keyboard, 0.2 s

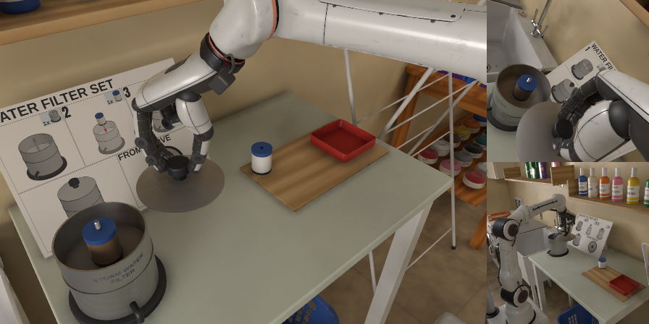R -117 395 514, -1 100 0, -96 -1 28, 31, tips 22 36 177, 34 89 179, 8 88 178, -14 61 79, -31 59 72. Camera 630, -1 62 79, 100 1 0

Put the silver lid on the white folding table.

> d30 f25 w20 x15
